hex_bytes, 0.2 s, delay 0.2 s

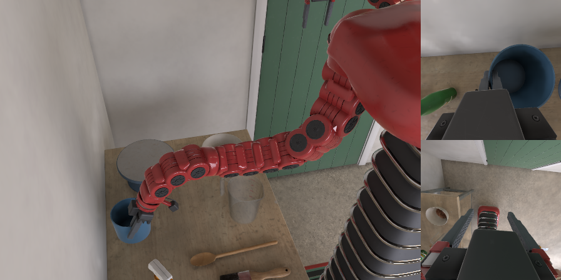R 406 735 1418, 0 100 0, 98 0 21, 80. L -248 1042 672, -43 89 -13, -24 2 97, 6. Camera 2047, 0 69 72, 100 0 0

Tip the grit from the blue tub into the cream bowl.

8007FF80080080080000079C7E48D7800800800FFF
